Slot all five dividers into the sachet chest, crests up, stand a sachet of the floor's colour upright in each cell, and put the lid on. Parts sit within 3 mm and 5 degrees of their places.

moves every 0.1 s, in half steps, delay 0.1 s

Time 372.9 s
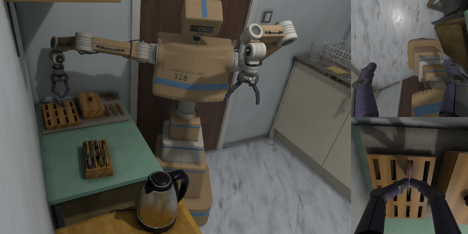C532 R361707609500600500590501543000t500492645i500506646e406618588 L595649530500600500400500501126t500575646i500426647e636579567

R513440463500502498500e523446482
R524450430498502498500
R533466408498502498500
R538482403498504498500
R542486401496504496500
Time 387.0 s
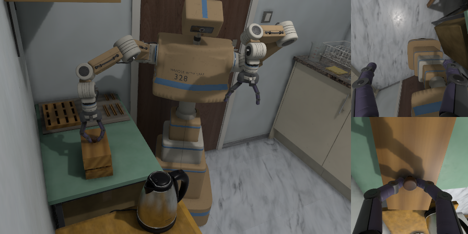C532 R432700503510599487595494532018t500483645i500518646e463606545 L595649530500600500400500501126t500575646i500426647e635579567

R502500502
R502504502
R504502502
R508500501
R510500499500500502500
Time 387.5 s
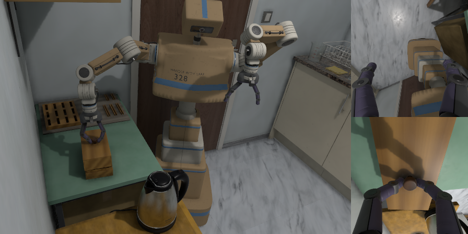C532 R433701503510599487595495532018t500483645i500518646e463607545 L595649530500600500400500501126t500575646i500426647e635579567

R508504501502500506500
R506506502501500508500
R506506502501500508500
R504506502
R502506502
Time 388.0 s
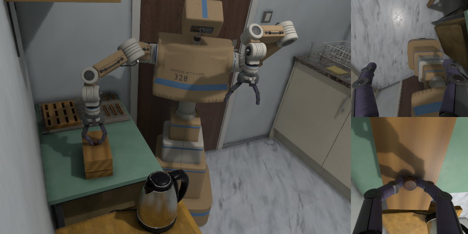C532 R434704503505599488595499532018t500483645i500518646e468608543 L595649530500600500400500501126t500575646i500426647e635579567

R502504502
R502502502
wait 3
R502502504t500512496i500481493
Rt500499500i500499500
Rt500498500i500502500
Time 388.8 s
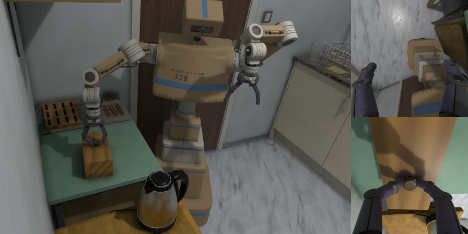C532 R434705503505599488595499532019t500483646i500518646e468609543 L595649530500600500400500501126t500575646i500426647e635579567

R502500504t500496500i500504500
R502492504t500492500i500509500
R502482504t500490500i500510500
R502464504t500493500i500506500
R502450504t500498500i500502500
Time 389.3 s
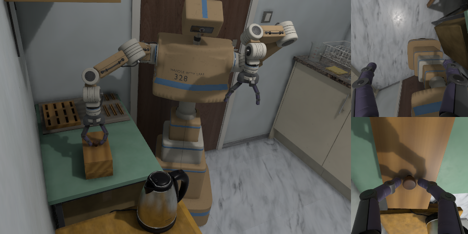C532 R434703503505599488595499532038t500472646i500527646e469606544 L595649530500600500400500501126t500575646i500426647e635579567

R500446504
R500444502
R502438502
R502434502
R502446502502500500500
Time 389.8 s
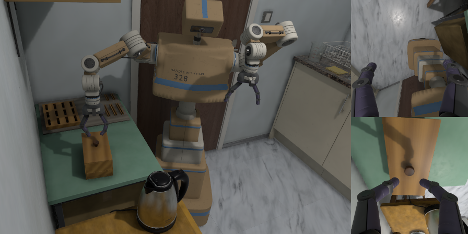C532 R434688503505599488595499532039t500472646i500527646e469598548 L595649530500600500400500501126t500575646i500426647e635579567

R500460502
R500478502
hold
hold
hold
